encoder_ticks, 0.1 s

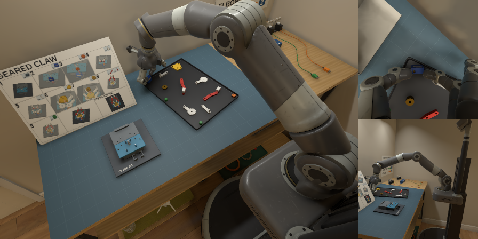R joints -16 50 -2 65 -13 62 51, 788 197 832, 21 7 -98, 58 -81 7, 24, tips 0 -26 158, 30 115 165, 0 21 160, -30 112 167. Torso joints 628. Base. Camera 53 415 1474, 53 -27 -80, -50 -87 -4
1864,2617,2021,2787,1896,2749,2625,24,0,-26,158,30,115,165,0,21,160,-30,112,167,628,0,0,2048

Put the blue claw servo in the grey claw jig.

1864,2615,2020,2786,1895,2752,2624,9,0,-20,155,30,109,169,0,11,156,-30,106,171,628,0,0,2048
